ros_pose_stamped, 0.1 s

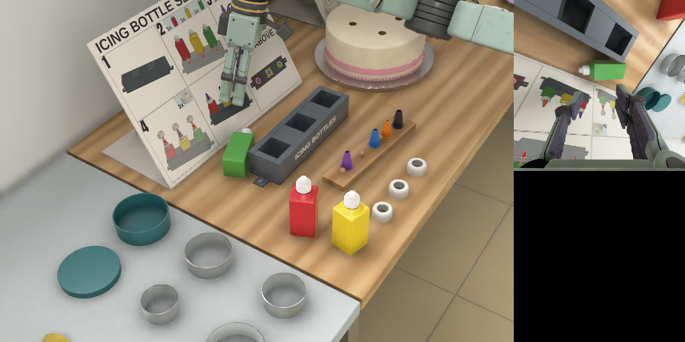R 838 259 135, 4 33 -94, -42 86 28, 54. Base. Camera 176 1087 869, 45 -60 -66, -82 -56 -5
pose: {position: {x: 0.8382, y: 0.2591, z: 0.1348}, orientation: {x: -0.207, y: 0.964, z: 0.158, w: 0.055}}
gripper: {position: 0.0540}
base: {forward: 0.0000, left: 0.0000, turn_left: 0.000}

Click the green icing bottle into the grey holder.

pose: {position: {x: 0.8390, y: 0.2541, z: 0.1308}, orientation: {x: -0.067, y: 0.982, z: 0.174, w: 0.007}}
base: {forward: 0.0000, left: 0.0001, turn_left: 0.000}
